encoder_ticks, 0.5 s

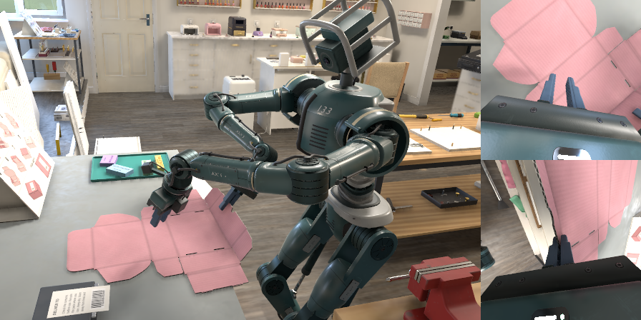R joints 84 16 -110 125 37 -90 23, 384 -14 42, 61 4 -79, 79 5 61, 3. L joints 90 34 -97 81 92 -57 -2, 598 112 98, 29 -33 -90, -75 -67 0, 21. Torso joints 387. Base. Camera 684 1080 688, -28 -88 -39, -96 28 5
3005,2232,799,3475,2474,1024,2313,3,3072,2432,944,2965,3097,1402,2028,21,387,0,0,2048

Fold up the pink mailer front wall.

3001,2303,931,3444,2855,1079,2172,1,2971,2371,1071,2686,3305,1332,1380,10,388,0,0,2048
